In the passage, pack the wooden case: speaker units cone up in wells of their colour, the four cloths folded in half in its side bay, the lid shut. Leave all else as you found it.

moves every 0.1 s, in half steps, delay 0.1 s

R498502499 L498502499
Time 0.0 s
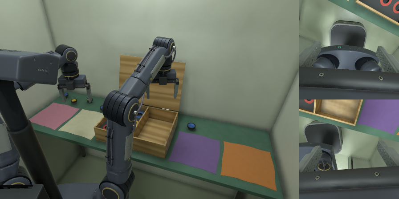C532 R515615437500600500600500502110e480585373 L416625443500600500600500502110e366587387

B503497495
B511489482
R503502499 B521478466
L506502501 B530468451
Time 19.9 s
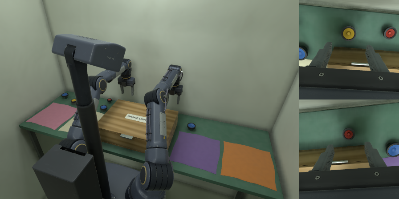C532 R539679520502600505594500467059e509623445 L462680548502600504595499467066e431619473

R499544497 L498544499
R499524497 L499524497
hold
hold
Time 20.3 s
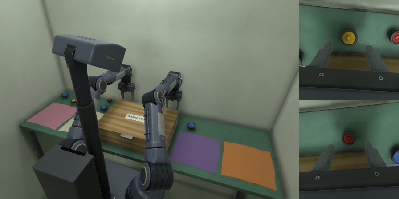C532 R539687520502600505594500467059e506625446 L462688548502600504595500468066e431620473

L500500500
hold
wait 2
L499498497
L500498496
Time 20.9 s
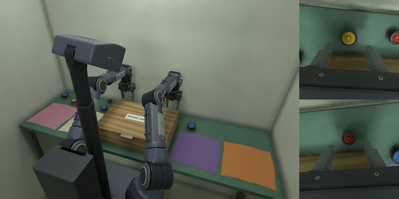C532 R539687520502600505594500467059e506625446 L462688548502600504595500468066e431620473

hold
hold
R499502497
hold
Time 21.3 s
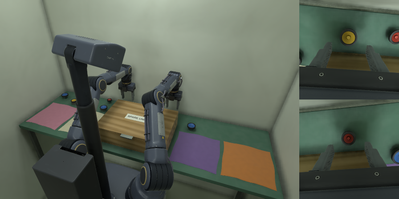C532 R539687520502600505594500467059e506625446 L462687547502600504595500468066e431619473

R499506497 L500506500
R499514497 L500516500
R499526497 L500528500
R498536499 L498536499
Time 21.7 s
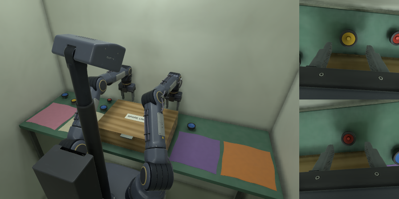C532 R539690520502600505594500467059e505625446 L462691548502600504595500468066e431620474

R498542499 L500540500
R500546500 L500542500502500501500
R501544498 L500542500
R499538497 L500538500
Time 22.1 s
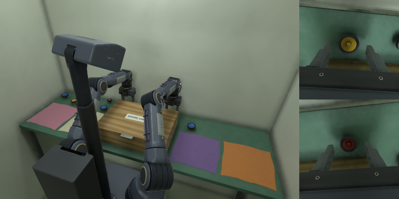C532 R539698520502600505594500467059e505627447 L462698548501600505595500468066e431622475

R498532499500498500500 L498532499
R498522499 L500522500
R499514497 L500514500
L500508500
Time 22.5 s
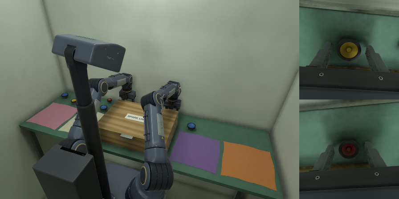C532 R539704520502600505595500468059e504629448 L462704548501600505595500468066e431624476

hold
L499500497
hold
hold
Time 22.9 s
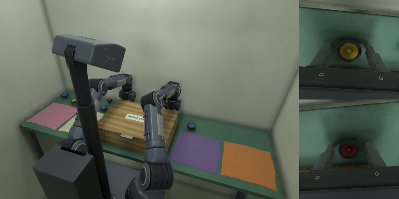C532 R538705520502600505595500468059e504629448 L462705548501600505595500468066e432624476

hold
R500502500502500501494 L501500498500500500494
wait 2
R499500497500500500494 L498500499500500500494
L498500499500500500494
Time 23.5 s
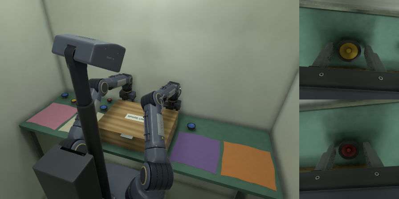C532 R538705520501600505595500468048e504629448 L462705548501600505595500468058e432624476

R499500497500500500494 L498502499500500500494
L501502498500500500494
R500500500500500500494 L501500498500500500494
L499500497500500500494
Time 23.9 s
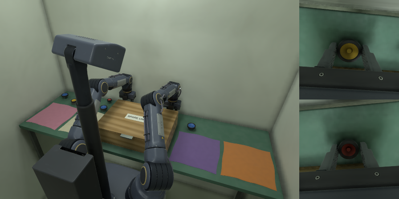C532 R538705520501600505595500468042e504629448 L462705549501600505595500468048e432625476

R499502497500500500494 L499500497500500500494
hold
R499500497500500500494 L500500500500500500494
hold
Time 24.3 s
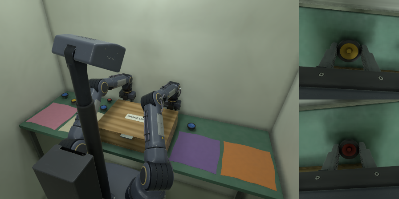C532 R538705520501600505595500468036e504629448 L462705548501600505595500468045e432625476

hold
L499500497
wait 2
R501482498 L499482497
R503462499 L497460498
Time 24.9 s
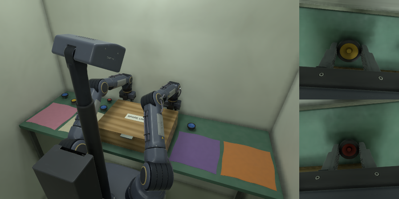C532 R538705520501600505595500468036e504629448 L462705549501600504595500468045e432625476

R507442497e503486492 L493440500
R516436493 L483434504
R537448483 L461446509
R561470474 L438470513
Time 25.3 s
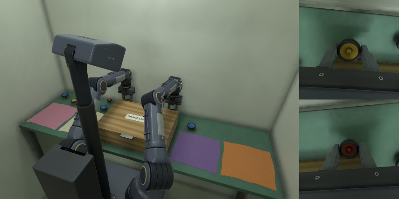C532 R540694519501600505595500468036e505626446 L460694549501600505595500468045e430621475

R570490470 L426490517
R576496469 L422496520
R576500469 L420500519
R574502468 L420500519502500501500
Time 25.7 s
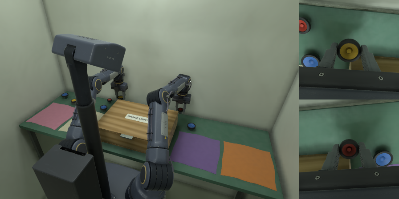C532 R554690514501600505595501468036e513623444 L446690553502600504595500468045e423621476

R572500467e534502498 L422500520
R573500465 L422502520
R571502462 L421504514
R565504456 L422504508
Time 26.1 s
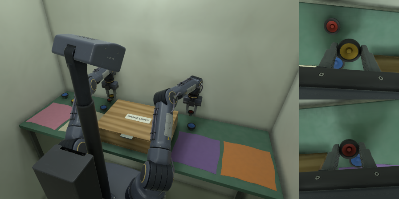C532 R570690507501600505595501468036e521623443 L429690557501600505595500468045e415623477

R560506445 L416504502
R554508439 L418508499
R550518442 L422518497
R546530449e514498492 L431528497
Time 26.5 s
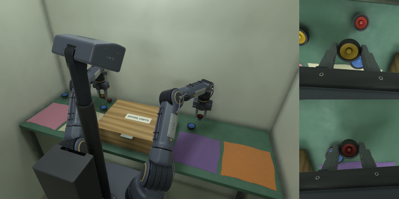C532 R584691495501600505595501468036e528619439 L410691559501600505595500468045e406624478

R528546466 L455544496
R509554485 L482554496
R503548495 L497548498
R501530498 L500532500
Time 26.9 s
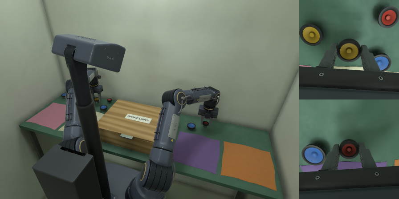C532 R589700490501600505595501468036e530620440 L402700558501600505595500467045e403626478

R498518499 L498518499
R498510499 L499510497
hold
hold
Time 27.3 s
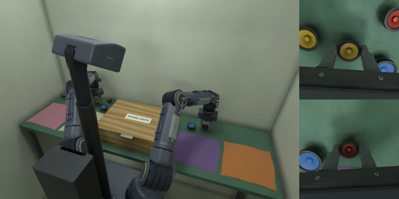C532 R589704490501600505595500468036e530622441 L402704558501600505595501468045e402627479

R501500498
hold
R501500498500500500515 L498500499500500500513
hold
L501502498
hold
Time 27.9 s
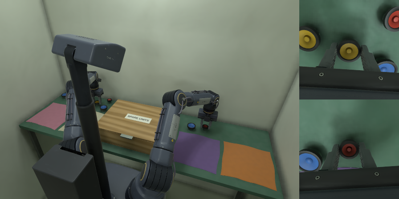C532 R590704490501600505595500468036e530622441 L401704558501600505595501468045e402627479

hold
R498502499
hold
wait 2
R499478497 L499478497
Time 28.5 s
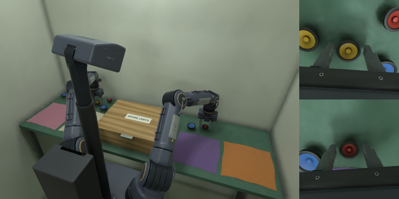C532 R589705490501600505595500468051e530622441 L402704558501600505595501468058e403627479

R499454497 L501454498
R498430496 L513434498
R494420491 L530430497501500498500
R478424470504500498500e468450468 L559450496
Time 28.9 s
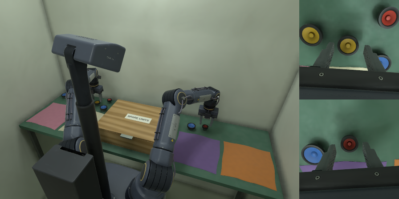C532 R589694489501600505595500468051e529616437 L404694558501600505595500468058e404624477

R465442455e454438457 L573478496503500499500
R472470466503500499500e480450457 L554496496
R490492486e513470463 L521498497
R498502496500502500500e531482470
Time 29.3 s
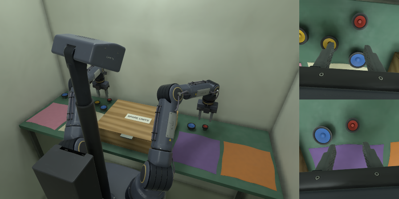C532 R584683483503600508595500468051e524607430 L415689558502600507595500468058e408621476

Re533486469
Re534488472
Re535490474
Re535492474
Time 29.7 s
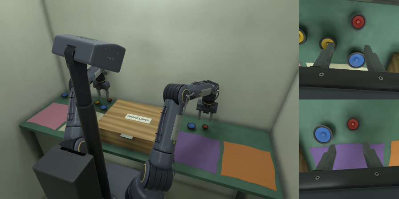C532 R584684483503600507594500467051e532603422 L415689558502600506595500468058e409621476

R490494486503500499536e525482459 L517500499
R468480461506500499500e501460434 L553500498501500498500
R451468439507500497500 L583498495
R443466432507500497500 L595498495503500499500
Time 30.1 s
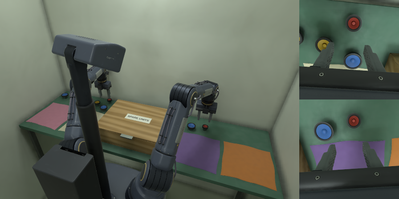C532 R581682479503600509594500467051e535599414 L420689558502600507595500468058e411621477

R445468433507500497500 L594498492503500499500
R443468432508500498500 L596498486
R440470434508500498500 L594498481
R431478441506500499500 L592500477
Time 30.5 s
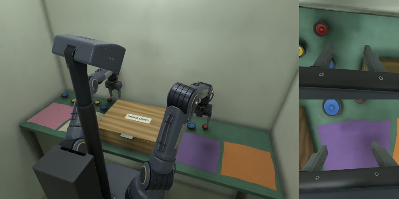C532 R569674465506599515594500467087e530589392 L440689556503600508595500468058e420621476

R424486448506500499500 L590500473
R421492453506500499500 L588500472
R419494457507500497500 L589500470
R416494457507500497500 L591500471
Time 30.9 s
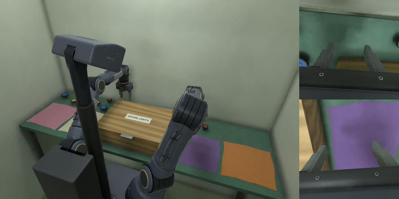C532 R554671454507598520594500467087e533588370 L460689551503600508595500468058e430621474

R416494457507500500500 L591500471
R416494457507500500500 L588502472
R414494456507500497500 L588508472
R414494456507500497500 L582520473
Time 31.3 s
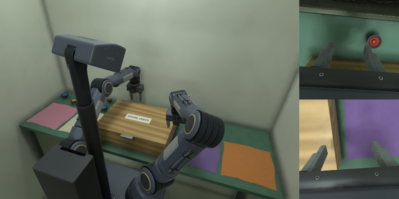C532 R536669445509596526594500467087e542593355 L479689545502600508595500468058e440623473

R418496458506500499500 L565540479501502498500
R425496461506500499500 L531560488
R436496467504500500500 L508564495
R451498477504500500500 L498546499
